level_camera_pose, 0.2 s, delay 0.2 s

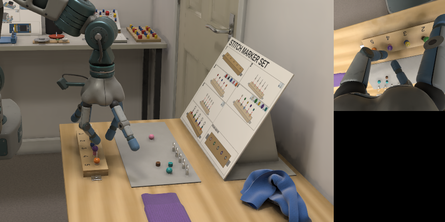R -141 505 1194, 1 100 0, 71 -1 70, 19, tips 0 -19 157, 121 0 141, 0 19 157, -121 0 141. Base. Camera 580, 1 34 94, 100 -4 0
R465626548501600500571499570019t500500500i500500500m500500500r500500500 B500500500

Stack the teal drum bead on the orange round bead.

R485626547501600500557500582021t500499500i503500497r498500498
